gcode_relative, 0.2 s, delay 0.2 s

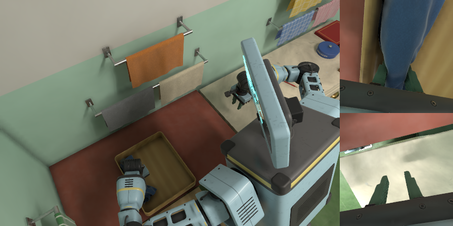R 402 -253 95, 0 1 -100, 100 -10 0, 35. L 402 424 20, 0 0 -100, -7 -100 0, 31. Base. Camera -16 511 1220, 45 -32 -83, -61 -79 -3

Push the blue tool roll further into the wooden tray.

T2 G91 G1 X0.0 Y0.0 Z0.0 A0.0 B0.0 C0.0 S50.4
